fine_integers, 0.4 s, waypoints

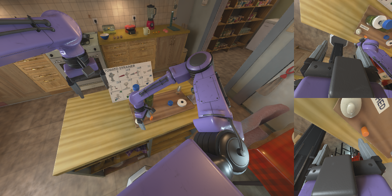R 382 -204 108, -31 -10 -94, 60 -79 -12, 94. L 489 -14 425, 0 0 -100, 0 -100 0, 94. Base. Camera 116 -42 719, 55 -35 -76, -54 -84 0
38246,-20444,10795,-29168,-10156,5222,9400,48902,-1444,42510,31409,7,7,9400,0,0,0

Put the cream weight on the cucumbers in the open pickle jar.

45540,-18484,14136,-30361,-8130,-61,9400,48895,-1444,42500,31417,5,27,9400,14,0,2
